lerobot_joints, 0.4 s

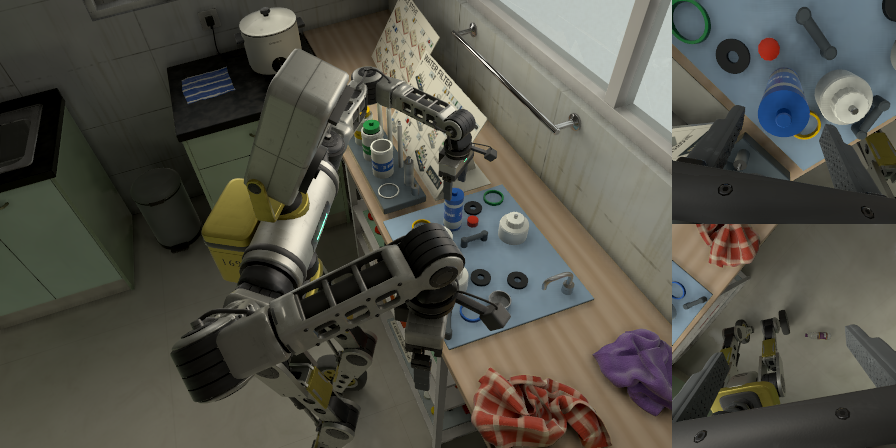R joints -16 138 44 92 -43 102 -146, 368 -270 479, 0 0 -100, 0 -100 0, 110. L joints 70 86 -73 117 -93 88 10, 347 389 167, 0 0 -100, -35 -94 0, 72. Torso joints 446. Base. Camera 412 -639 1158, -26 63 -74, 96 26 -12
{"right_j1.pos": -16.3, "right_j2.pos": 137.8, "right_j3.pos": 43.6, "right_j4.pos": 92.4, "right_j5.pos": -42.5, "right_j6.pos": 102.2, "right_j7.pos": -146.5, "right_grip.pos": 100, "left_j1.pos": 70.0, "left_j2.pos": 86.0, "left_j3.pos": -73.2, "left_j4.pos": 116.8, "left_j5.pos": -92.8, "left_j6.pos": 87.9, "left_j7.pos": 10.0, "left_grip.pos": 65, "t1.pos": 446.2, "forward.pos": 0.0, "left.pos": 0.0, "turn_left.pos": 0.0}

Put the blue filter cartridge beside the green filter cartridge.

{"right_j1.pos": -16.3, "right_j2.pos": 137.8, "right_j3.pos": 43.6, "right_j4.pos": 92.4, "right_j5.pos": -42.5, "right_j6.pos": 102.2, "right_j7.pos": -146.5, "right_grip.pos": 100, "left_j1.pos": 66.2, "left_j2.pos": 85.6, "left_j3.pos": -75.4, "left_j4.pos": 115.9, "left_j5.pos": -95.5, "left_j6.pos": 82.1, "left_j7.pos": 9.8, "left_grip.pos": 65, "t1.pos": 446.2, "forward.pos": 0.0, "left.pos": 0.0, "turn_left.pos": 0.0}
